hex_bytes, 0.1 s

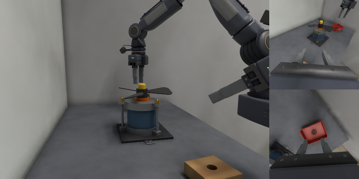R 17 102 922, 0 100 0, 47 0 88, 46. L 187 78 420, -64 53 55, 65 0 76, 56. Base. Camera 235, 0 15 99, 100 1 0

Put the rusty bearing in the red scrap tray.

7FE7F87C58008008009498008008008008008007E3800800800
